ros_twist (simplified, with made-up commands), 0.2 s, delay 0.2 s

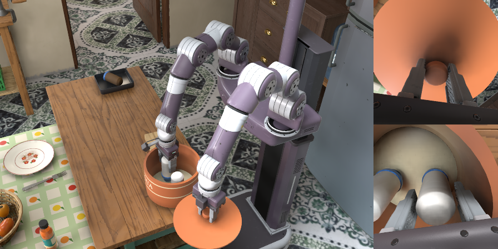R 439 1 97, -1 -1 -100, 18 -98 1, 60. L 445 360 216, -1 0 -100, -41 91 0, 35. Base. Camera 846 1042 1290, -32 -68 -66, -91 42 1

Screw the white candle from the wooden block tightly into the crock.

right_twist: {linear: {x: 0.000, y: 0.000, z: 0.000}, angular: {x: 0.00, y: 0.00, z: -0.06}}
right_gripper: {position: 0.039}
left_twist: {linear: {x: 0.000, y: 0.000, z: 0.000}, angular: {x: 0.00, y: 0.00, z: 0.00}}
left_gripper: {position: 0.000}
cmd_vel: {linear: {x: 0.000, y: 0.000}, angular: {z: 0.00}}
